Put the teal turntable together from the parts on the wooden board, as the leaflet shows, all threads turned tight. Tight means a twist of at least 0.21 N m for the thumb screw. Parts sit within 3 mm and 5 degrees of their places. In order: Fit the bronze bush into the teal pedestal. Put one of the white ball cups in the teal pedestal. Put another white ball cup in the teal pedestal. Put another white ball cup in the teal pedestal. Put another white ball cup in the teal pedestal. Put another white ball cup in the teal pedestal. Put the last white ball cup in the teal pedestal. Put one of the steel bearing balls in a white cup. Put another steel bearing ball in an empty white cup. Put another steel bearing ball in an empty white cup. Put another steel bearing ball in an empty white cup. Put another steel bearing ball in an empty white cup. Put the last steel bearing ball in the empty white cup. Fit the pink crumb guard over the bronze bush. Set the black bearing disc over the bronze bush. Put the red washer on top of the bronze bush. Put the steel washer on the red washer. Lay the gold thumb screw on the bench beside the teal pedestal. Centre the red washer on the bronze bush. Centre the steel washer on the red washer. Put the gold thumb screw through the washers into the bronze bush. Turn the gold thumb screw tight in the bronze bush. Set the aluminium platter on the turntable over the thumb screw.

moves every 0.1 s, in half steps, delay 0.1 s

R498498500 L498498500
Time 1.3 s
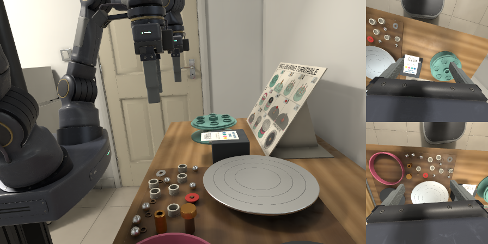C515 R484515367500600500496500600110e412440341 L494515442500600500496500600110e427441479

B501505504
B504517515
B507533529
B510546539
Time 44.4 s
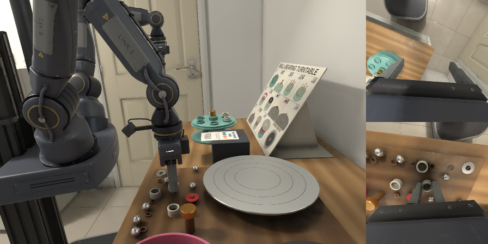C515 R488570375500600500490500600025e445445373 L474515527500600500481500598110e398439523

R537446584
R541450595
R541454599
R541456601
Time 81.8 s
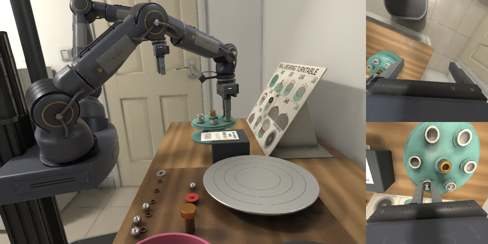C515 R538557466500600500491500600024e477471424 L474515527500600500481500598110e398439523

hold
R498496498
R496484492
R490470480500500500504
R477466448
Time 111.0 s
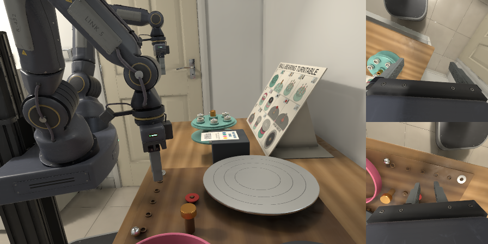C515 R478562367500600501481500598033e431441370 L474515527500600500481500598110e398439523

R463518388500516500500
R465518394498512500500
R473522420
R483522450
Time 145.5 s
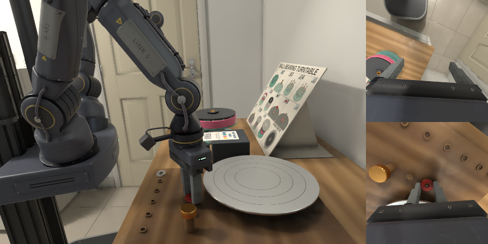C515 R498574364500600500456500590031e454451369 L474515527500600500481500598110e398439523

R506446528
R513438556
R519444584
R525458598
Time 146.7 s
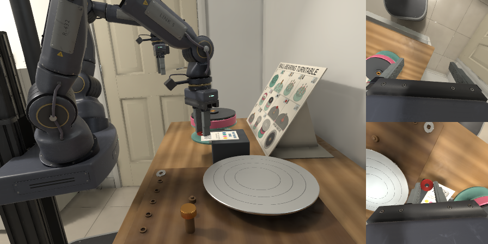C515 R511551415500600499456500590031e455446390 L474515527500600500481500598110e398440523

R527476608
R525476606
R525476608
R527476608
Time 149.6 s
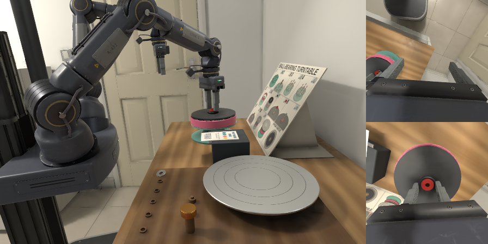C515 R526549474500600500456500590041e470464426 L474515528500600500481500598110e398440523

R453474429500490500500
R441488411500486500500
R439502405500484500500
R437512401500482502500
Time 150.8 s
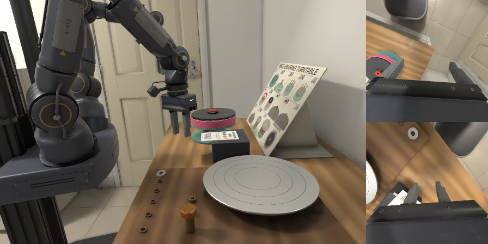C515 R493558422500600501429500570041e450444389 L474515527500600500481500598110e398440523

R443544411500484500500
R443544413500486500500
R447542421500488500500
R461536443500492500500
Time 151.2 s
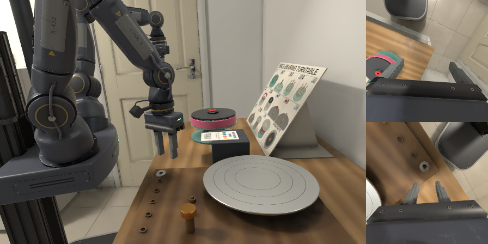C515 R481567404500600500421500562041e446443381 L474515527500600500481500598110e398440523

R476530466
R490518486
hold
hold
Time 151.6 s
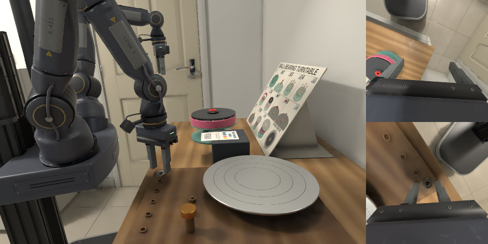C515 R477573398500600501420500560041e447444379 L474515527500600500481500598110e398440523

R498498500
hold
hold
hold
R498498502
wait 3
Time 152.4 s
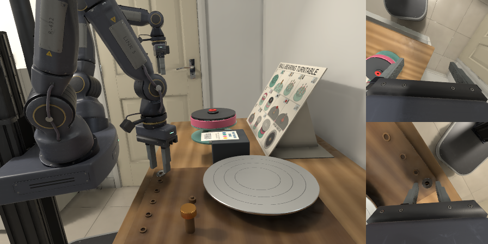C515 R477572398500600500420500560041e447444379 L474515527500600500481500598110e398440523

R498510500
R498518498
R498520498
R498516498
R498510500
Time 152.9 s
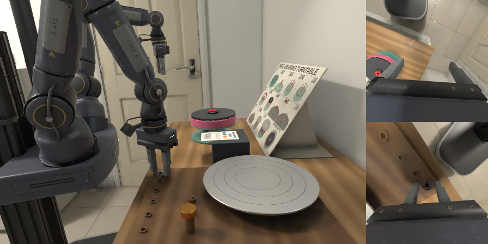C515 R477575398500600500420500560041e450445380 L474515527500600500481500598110e398440523

hold
hold
R498500500500500500460
hold
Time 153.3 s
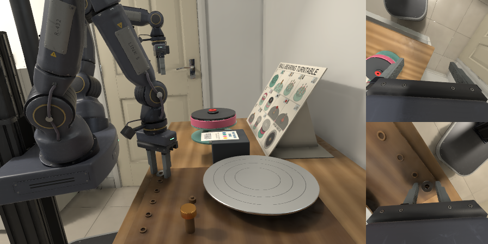C515 R477577398500600500420500560041e452446381 L474515527500600500481500598110e398440523

hold
R498500500
hold
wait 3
R500484500
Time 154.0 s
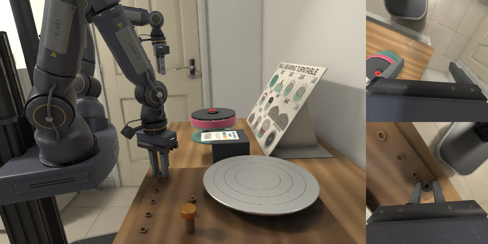C515 R477577398500600500420500560026e452446381 L474515527500600500481500598110e398440523

R504466506
R518450530
R533442556
R549444579
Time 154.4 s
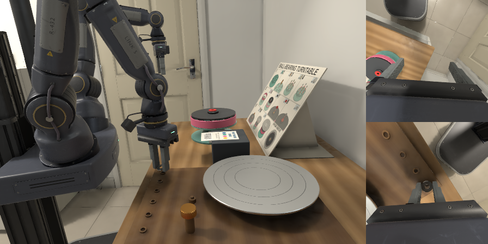C515 R480569402500600500420500560026e446443380 L474515527500600500481500598110e398440523

R555454587
R557460591
R559460593
R557460593
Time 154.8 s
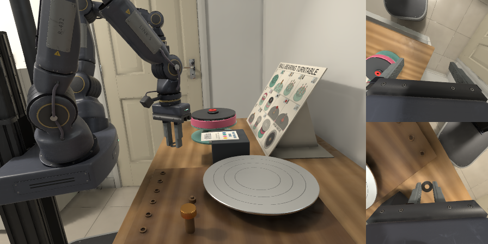C515 R490561417500600500420500560026e449444385 L475515527500600500481500598110e398440523

R559460593
R557460589
R557462589
R557462589
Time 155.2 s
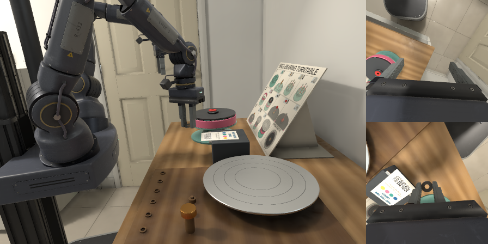C515 R503552439500600500420500560026e457447398 L474515527500600500481500598110e398440523

R557464591
R557464591
R557464591
R557466589
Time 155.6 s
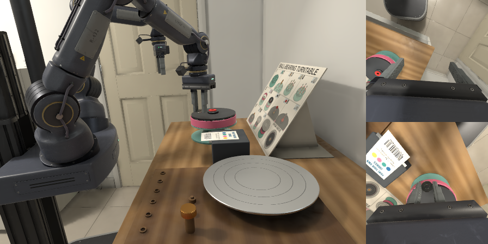C515 R513545455499600500420500560026e463452407 L474515527500600500481500598110e398440523

R555468585
R541476563
R527482542
R512490518
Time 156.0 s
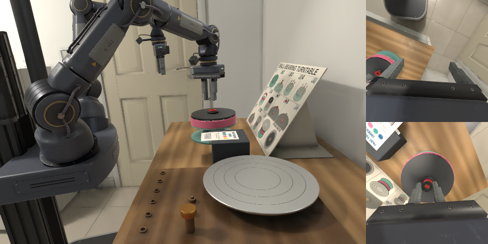C515 R524539472499600500420500560026e469461420 L474515528500600500481500598110e398440523

hold
hold
hold
hold
hold
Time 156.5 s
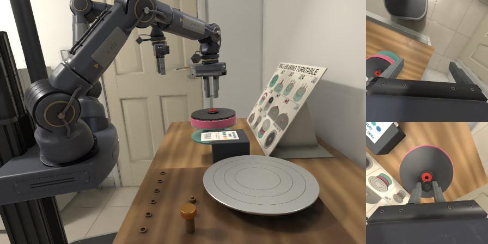C515 R526538475500600500420500560026e470462422 L474515527500600500481500598110e398440523

hold
R498498496
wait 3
R498512498
R498526498
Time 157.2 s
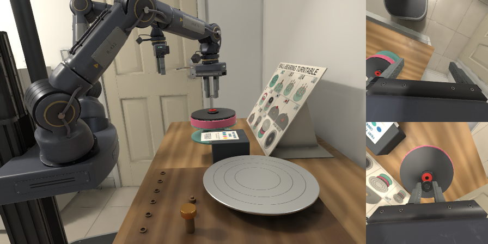C515 R526538474500600500420500560026e470462422 L474515527500600500481500598110e398440523

R498542498
R498548498
R498544498
R498530498500500500511
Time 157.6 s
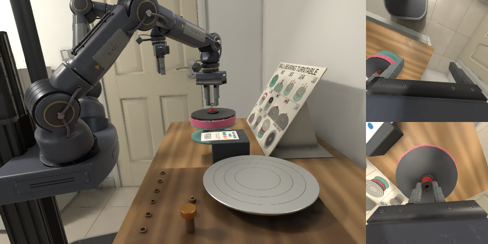C515 R526547474500600500420500560026e472464422 L474515527500600500481500598110e398440523

R498514498
R498504498
hold
R498496498
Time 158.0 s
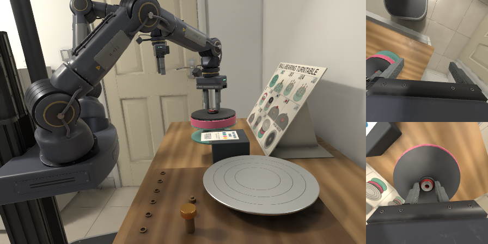C515 R526550474500600500420500560037e473465423 L474515527500600500481500598110e398440523

R498484492
R494470480500500498507
R487468446500498498500
R479476412500496500500
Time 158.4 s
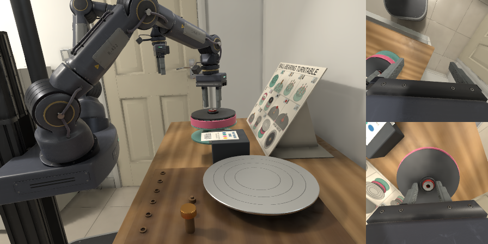C515 R525547472500600500420500560044e472463421 L474515528500600500481500598110e398440523

R475492390500494502500
R472502384500494500500
R472508382500494500500
R472508384500494500500
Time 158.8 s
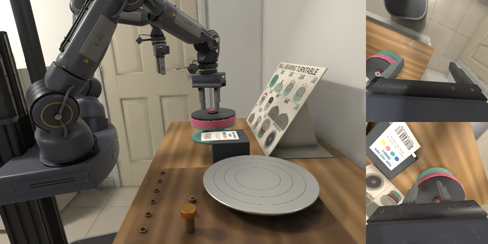C515 R520546450501600500418500557044e466454406 L474515527500600500481500598110e398440523

R474510384500494500500
R474512384500494500500
R474512384498494500500
R472512388498494502500
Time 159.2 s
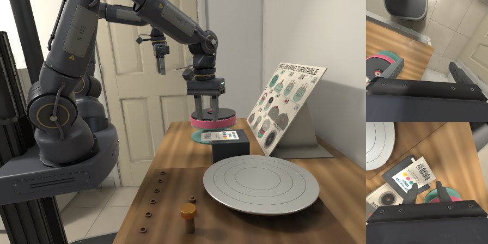C515 R515548426501600501415500553044e459449391 L474515527500600500481500598110e398440523

R472512386500494502500
R474512384500494500500
R474510382500494500500
R474510386500492500500
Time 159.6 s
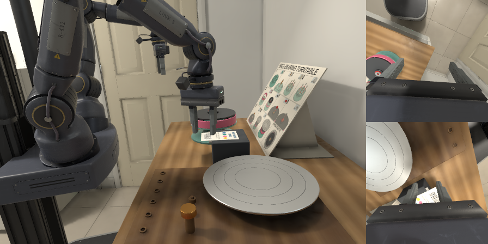C515 R509551400500600500413500549044e450446377 L474515527500600500481500598110e398440523

R472510386498494500500
R472512386498494500500
R473512388500494500500
R474512386500494500500
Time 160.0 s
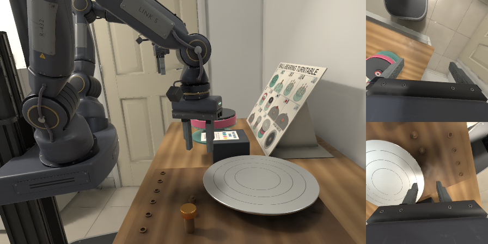C515 R505553379500600500411500545044e445445372 L474515527500600500481500598110e398440523

R474510384500494500500
R473510388498494500500
R473512388498494500500
R473516396
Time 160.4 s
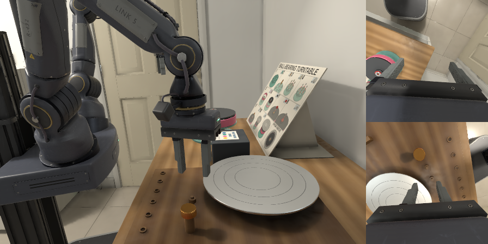C515 R500556356500600500409500541044e441446366 L474515527500600500481500598110e398440523

R481518422
R487520452
R494512480
hold
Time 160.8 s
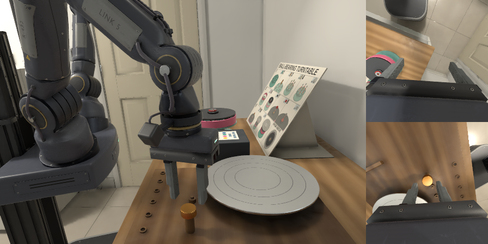C515 R496560341500600500408500540044e443448362 L474515527500600500481500598110e398440523

hold
hold
hold
hold
R498498504
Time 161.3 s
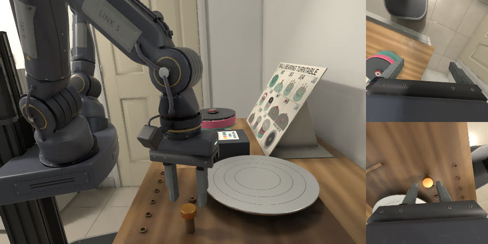C515 R496560341500600500408500540044e443448362 L474515527500600500481500598110e398440523

hold
hold
hold
R498510500
R496524500
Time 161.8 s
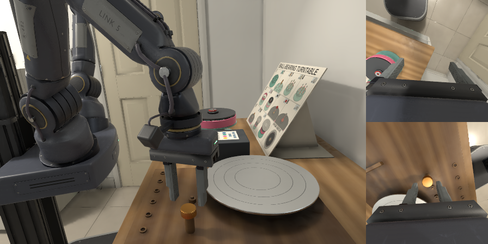C515 R496560341500600500408500540044e443448362 L474515527500600500481500598110e398440523

R494530502
R496526502
R498516500
hold
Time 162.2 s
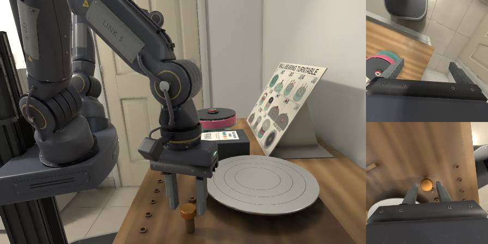C515 R496565342500600500408500540044e445450361 L474515527500600500481500598110e398440523

R498498500
R498498500500500498460
R498498502500500500460
R498498502500500500460
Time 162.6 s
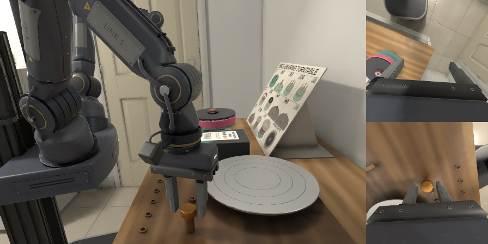C515 R496566341500600500408500540044e446450361 L474515527500600500481500598110e398440523

R498498500
R498498500500500500460
hold
R498496500
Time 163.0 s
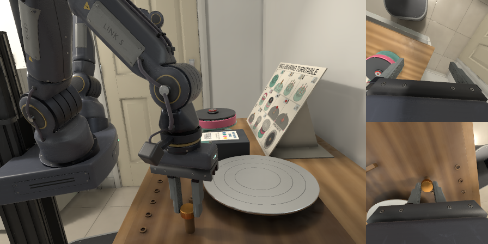C515 R496566342500600500408500540028e446450361 L474515527500600500481500598110e398440523

R498482500
R498464500
R498444500
R500430506500498500500
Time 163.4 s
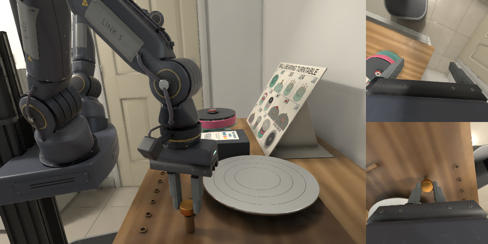C515 R496562341500600500408500540028e442448362 L474515527500600500481500598110e398440523

R506424526500492500500
R509428550500484500500
R513448566500474500500
R513472572502464500500
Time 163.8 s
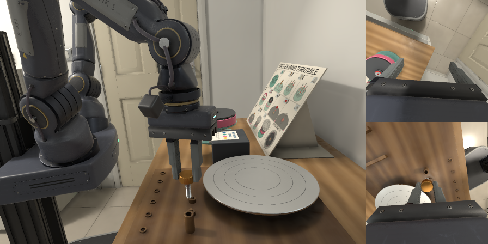C515 R497549346500600500406500535028e436445365 L474515527500600500481500598110e398440523

R515488574502458500500
R515492574500458500500
R515492574500460500500
R515492574500460500500
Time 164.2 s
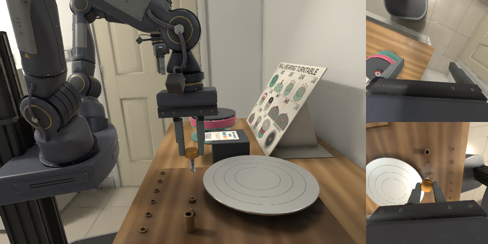C515 R501545363500600500400500505028e435443367 L474515527500600500481500598110e398440523

R515492572502458500500
R515490574502458498500
R515490572500460498500
R513490572500460500500
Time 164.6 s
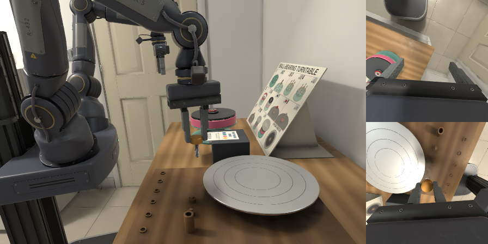C515 R504543376500600500402500479028e437444368 L475515527500600500481500598110e398440523

R515492572500460500500
R515492572500458500500
R515492572500458500500
R515490572502460500500
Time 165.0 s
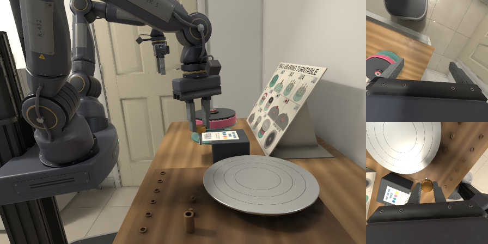C515 R507542391500600500412500452028e442445370 L474515527500600500481500598110e398440523

R513490572502460500500
R515490572500458498500
R515490572500458498500
R515490572500458500500
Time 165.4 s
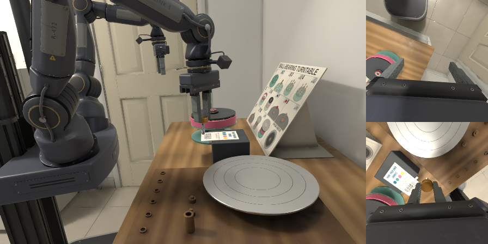C515 R510540406500600500430500429028e448446374 L474515527500600500481500598110e398440523

R515492572500460500500
R515492572500460500500
R515490572502460498500
R513490570502460500500
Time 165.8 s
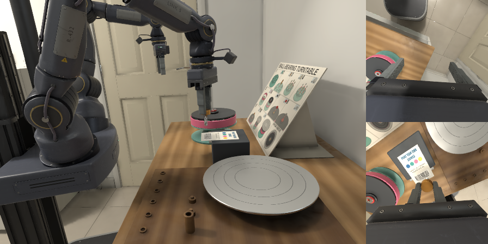C515 R514539421500600500454500411028e456449379 L474515527500600500481500598110e398440523

R513490570500460500500
R515492572500458500500
R515492572500458498500
R515492572500458498500
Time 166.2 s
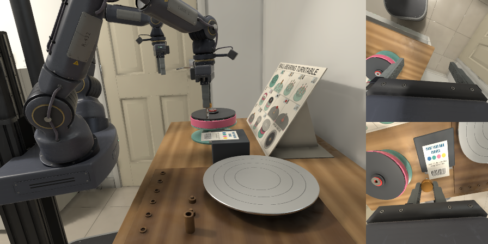C515 R517537436500600500481500402028e463452385 L474515527500600500481500598110e398440523

R515490572500458500500
R515490572502460500500
R515490572502460500500
R515492572500460498500
